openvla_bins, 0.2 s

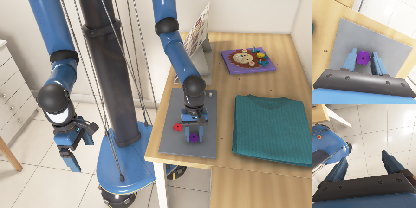R -228 157 776, 16 77 62, -18 63 -75, 94. L 149 130 977, 8 86 50, -100 5 6, 41. Base. Camera 794, -8 -74 -67

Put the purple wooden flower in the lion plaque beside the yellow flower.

128 128 128 128 128 128 255 135 107 117 131 120 123 83 128 128 128
